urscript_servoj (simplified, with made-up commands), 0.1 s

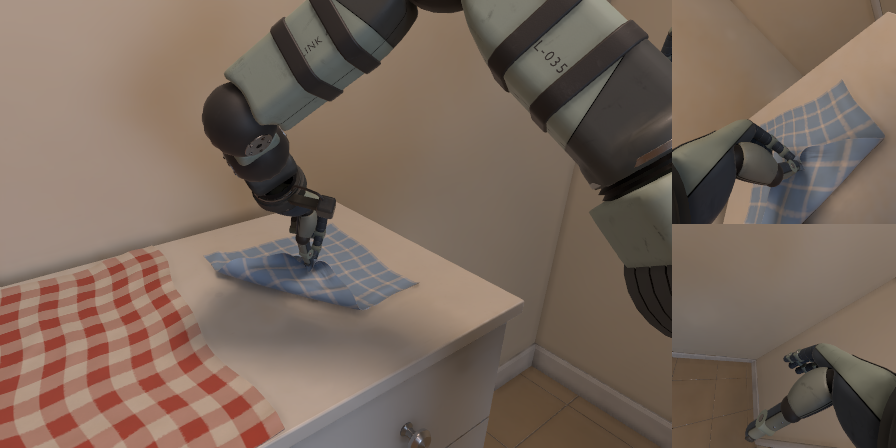R joints 147 -14 50 60 57 -38 -11, 560 50 1210, 0 0 -100, 100 0 0, 81, tips 13 -10 103, 18 89 104, 3 90 105, -11 90 102. L joints 148 34 -71 96 -64 -21 -53, 350 547 994, 0 0 -100, -96 28 0, 0, tips 13 -33 104, 14 -45 105, 6 -38 52, -9 -36 47. Torso joints 733. Camera -224 427 1317, 90 13 -42, 15 -99 1
right: servoj([2.5591, -0.2414, 0.8655, 1.0559, 1.0029, -0.6612, -0.1993])
right: rq_move(0)
right: set_thumb([0.013, -0.010, 0.103])
right: set_index([0.018, 0.089, 0.104])
right: set_middle([0.003, 0.090, 0.105])
right: set_ring([-0.011, 0.090, 0.102])
left: servoj([2.5874, 0.5986, -1.2328, 1.6831, -1.1099, -0.3639, -0.9273])
left: rq_move(255)
left: set_thumb([0.013, -0.033, 0.104])
left: set_index([0.014, -0.045, 0.105])
left: set_middle([0.006, -0.038, 0.052])
left: set_ring([-0.009, -0.036, 0.047])
set_torso([0.733])

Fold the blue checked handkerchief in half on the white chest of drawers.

left: servoj([2.5389, 0.5920, -1.1399, 1.6269, -1.1237, -0.4086, -0.9448])
left: rq_move(254)
left: set_thumb([0.014, -0.042, 0.101])
left: set_index([0.015, -0.036, 0.101])
left: set_ring([-0.009, -0.035, 0.047])
